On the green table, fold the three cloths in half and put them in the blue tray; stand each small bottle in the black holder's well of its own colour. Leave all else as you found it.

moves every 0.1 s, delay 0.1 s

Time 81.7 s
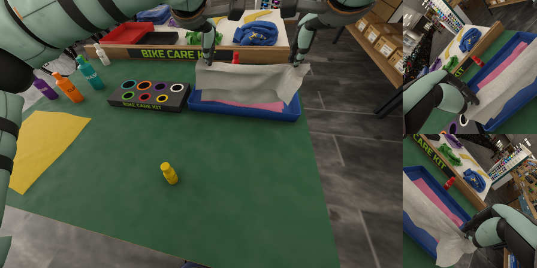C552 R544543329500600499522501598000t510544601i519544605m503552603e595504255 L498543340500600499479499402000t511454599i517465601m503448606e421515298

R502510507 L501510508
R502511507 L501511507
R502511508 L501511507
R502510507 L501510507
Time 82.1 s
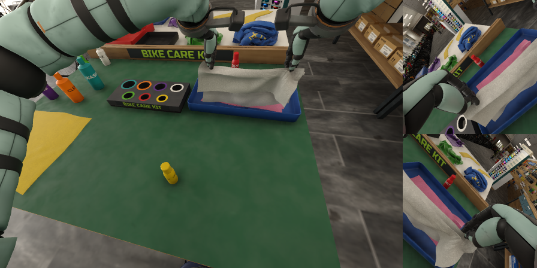C552 R545548333500600500522500598000t510544601i519544605m503552603e594506258 L499548343500600499479499402000t511454599i517465601m503448606e423518300

R502509506 L501508507
R502507505 L501507506
R502507505 L501507506
R502507506 L501507506
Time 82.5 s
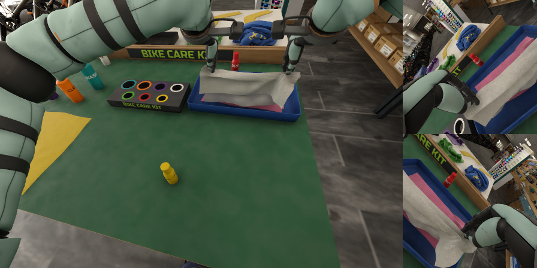C552 R545552336500600500522500598000t510544601i519544605m503552603e594509259 L499552347500600499479499402000t511454599i517465601m503448606e424521301

R502507506 L501507506
R502507506 L500507505
R502508505 L500507505
R501509503 L500507503
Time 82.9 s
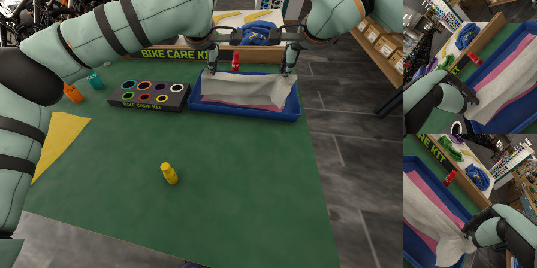C552 R546556339500600500522500598000t510544601i519544605m503552603e593511261 L500556350500600499479499402000t511454599i517465601m503448606e425524301

R501508501 L500508501
R501508499 L499508499
R500509497 L499508498
R500509496 L499508497
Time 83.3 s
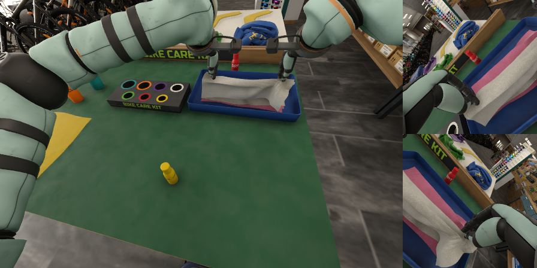C552 R546560340500600500522500598000t510544601i519544605m503552603e593513262 L500560350500600500479500402000t511454599i517465601m503448606e425526302

R500508496 L499508497
R500507497 L498507497
R500506497 L498506497
R500504497 L499504498
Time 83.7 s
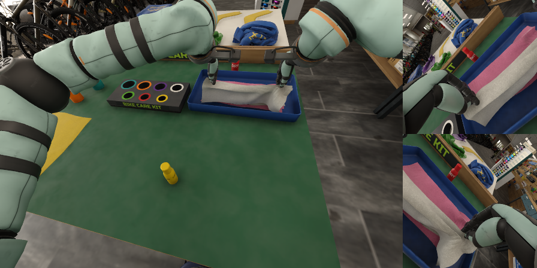C552 R546564339500600500522500598000t510544601i519544605m503552603e594515262 L500564349500600500479500402000t511454599i517465601m503448606e424528302

R500502498 L499502499
hold
hold
hold
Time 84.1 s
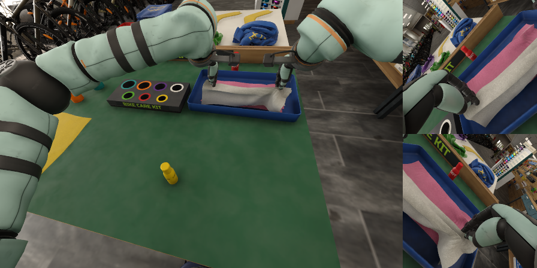C552 R546565339500600500522500598000t510544601i519544605m503552603e594516262 L500565349500600500478500402000t511454599i517465601m503448606e424529302

hold
hold
R501499500 L499499500
R501499502 L500499502
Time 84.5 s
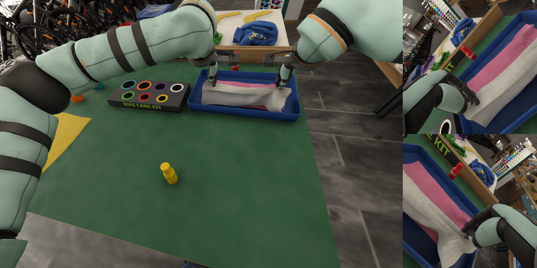C552 R546565339500600500522500598000t510544601i519544605m503552603e594516262 L500565349500600500479500402000t511454599i517465601m503448606e424529302

R502500504 L501499505
R502501507 L501500508
R503501510t507525484 L501501510
R503501511 L502502511
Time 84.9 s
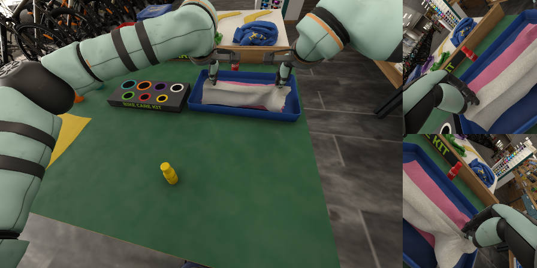C552 R547566342500600500522500598000t510544601i519544605m503552603e593517263 L501566352500600499479500402000t511454599i517465601m503448606e425530302

R503502511 L502502511
R503503511i497477487 L502503511
R503504510499500500500t507525483m501492497 L502504511500500500500
R503506509 L501505510499500500500
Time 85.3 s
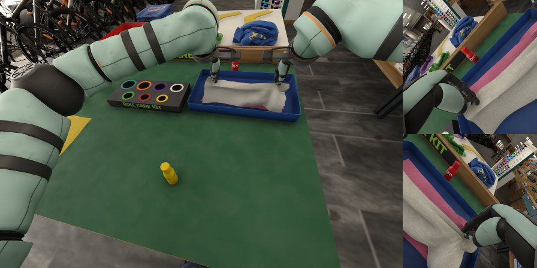C552 R548567347500600499522501598000t510544601i519545605m503552604e591518265 L502568357500600499478499402000t511454599i517465601m503448606e428531303

R502507509499500500500 L501506509
R502507508499500500500 L501507508499500501500
R502507508499500501500 L501507508498500501500
R503507508498500501500 L501506508
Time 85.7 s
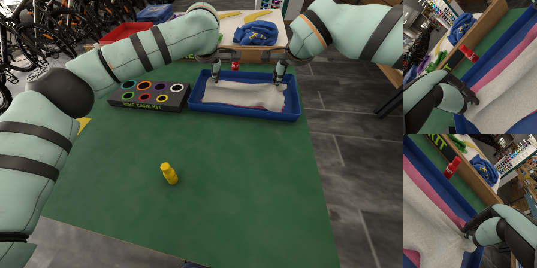C552 R549571351500600497522503597000t510544601i519545605m503552604e588521268 L503571362499600497478497402000t511454599i517465601m503448606e432534303

R503507507498500500500 L501506508499500500500
R502506507499500500500 L501507507498500500500
R502506506499500500500 L501507506
R502506505498500500500 L501506506499500501500
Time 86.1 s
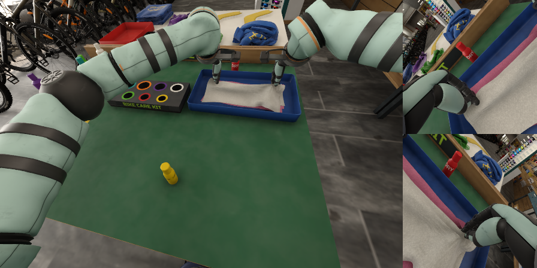C552 R550574355499600494522506597000t510544601i519545605m503552604e585524270 L504574365499600494478494403000t511454599i517465601m503448606e436536304

R502505505 L500505505499500501500
R501504504499500500500 L500504504499500500500
R501502502 L500503502499500500500
R501501500500500500500 L500501501
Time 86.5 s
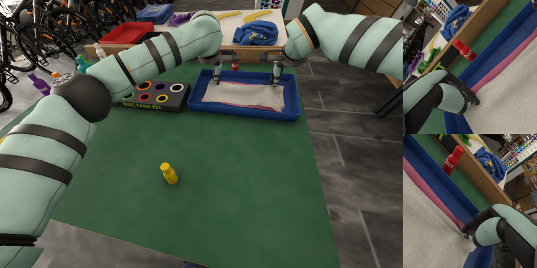C552 R550577357498600492522508597000t510544601i519545605m503552604e582526272 L504577368499600492478492403000t511454599i517465601m503448606e439537304

hold
R500499499 L499499499
hold
hold
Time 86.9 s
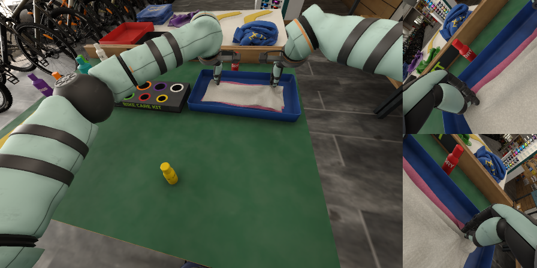C552 R550577358498600492522508597000t510544601i519545605m503552604e581527272 L504578368498600492478491403000t511454599i517465601m503448606e440537304

hold
R501499499 L499499500
R501499501
R501500503 L500500502
R501500503 L500501503
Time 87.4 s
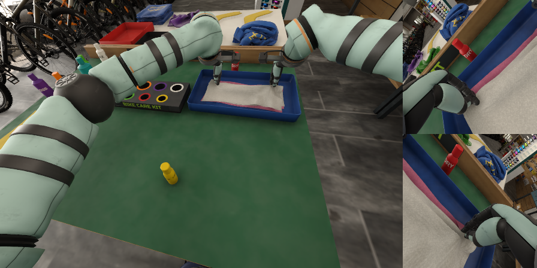C552 R550577359498600492522508597000t510544601i519545605m503552604e581527272 L504578369499600492478491403000t511454599i517465601m503448606e440538304

R502500503 L500501502
L500500501
R501499500500500500500
hold
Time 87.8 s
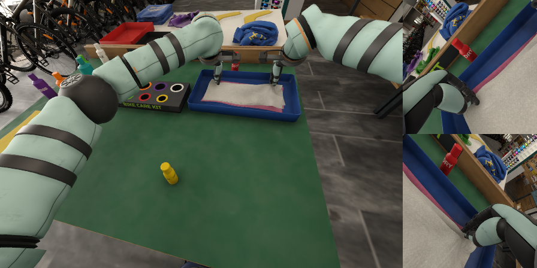C552 R551578360498600492522509597000t510544601i518545605m503552604e579528273 L505579370499600492478491403000t511454599i517465601m503448606e442538304

hold
L499499499
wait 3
Rt507523485i497478488 L499499499t506483489i499512493m501513494
R500499499t505510494i498487494m501494499 L499499500t504494497i500502498m500509496
R500499499501500500500t503492502i499500499m501497501 L499499500501500500500t502511504i501490503m500504499
R501499500t503485503i499505500 L500499500t502517505i501486504m500503499
R501499500501500499500t504479504i499510500m500502501 L500499501501500500500t502523506i501482504m501499499
